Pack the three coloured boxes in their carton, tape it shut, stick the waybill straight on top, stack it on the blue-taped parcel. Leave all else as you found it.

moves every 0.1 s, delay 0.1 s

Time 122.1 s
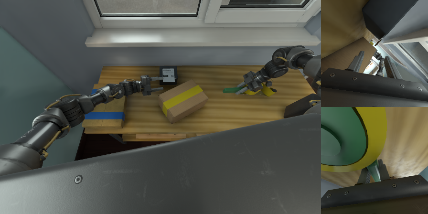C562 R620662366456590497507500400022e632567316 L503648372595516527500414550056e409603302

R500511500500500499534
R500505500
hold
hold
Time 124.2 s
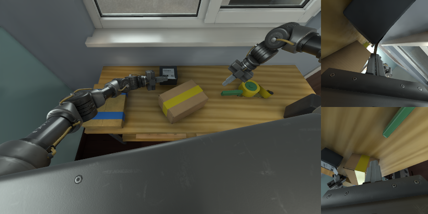C562 R586637362460591489578528444000e635553315 L509645381595516528499414550000e421600307

R444478493513459505500e479488523 L499475498507500500500
R444478494513459506500 L500465500512500500500
R444479493512460506500 L500457500516500500500
R445480493510466506500 L500464500515500500500
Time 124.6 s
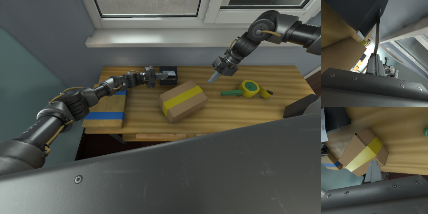C562 R562629359462591483592539504000e626549325 L509635380595513529500409541000e414598307

R445479494508473505500 L500474500510500500500
R446479494505484504500 L500486500505500500500
R450480495502494502500e471490519
R462486495
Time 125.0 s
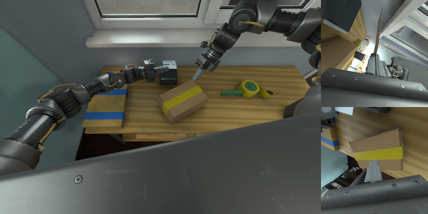C562 R540620357463591479579542544000e614546335 L509624380595509531500404526000e408595307

R477491497500500500500
R489495499
hold
hold
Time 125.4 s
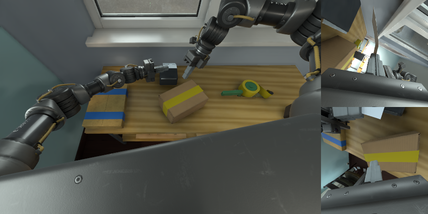C562 R528615355463591479579542545000e606543339 L509623380595508531500403526000e408595307

hold
L502500493500498500500e495501498
L504500485500496500500
L509500471500492500500
